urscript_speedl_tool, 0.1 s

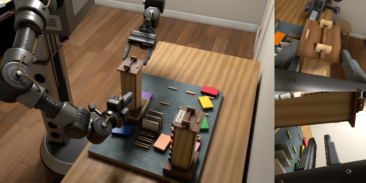R -29 746 854, 48 6 87, -7 -99 10, 17. L -9 667 1000, -34 47 -81, -92 0 39, 81. Base. Camera 1756, 0 64 77, 100 0 0

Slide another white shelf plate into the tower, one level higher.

speedl(in_tool([-0.115, -0.026, 0.032, 0.33, 0.28, -0.19]), a=5) # right
rq_move(215) # right
speedl(in_tool([0.000, 0.000, 0.000, 0.00, 0.00, 0.00]), a=5) # left
rq_move(90) # left
set_base([0.000, 0.000, 0.00])
